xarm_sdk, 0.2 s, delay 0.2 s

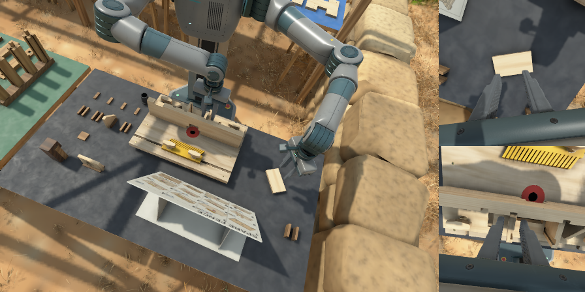R 537 112 947, 0 0 -100, -17 -99 0, 30. L 705 454 930, -1 0 -100, -93 -38 1, 40. Base. Camera 1116 159 1748, -49 3 -87, -18 98 13
right.set_servo_cartesian([537.3, 112.1, 946.7, 179.8, -0.1, -9.9])
right.set_gripper_position(198)
left.set_servo_cartesian([704.7, 454.3, 929.8, 179.7, 0.1, -67.7])
left.set_gripper_position(263)
base.move(0.0, 0.0, 0.0)

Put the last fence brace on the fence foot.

right.set_servo_cartesian([544.1, 69.9, 1002.3, 179.8, 0.0, -9.9])
base.move(-0.1, 0.0, 0.0)
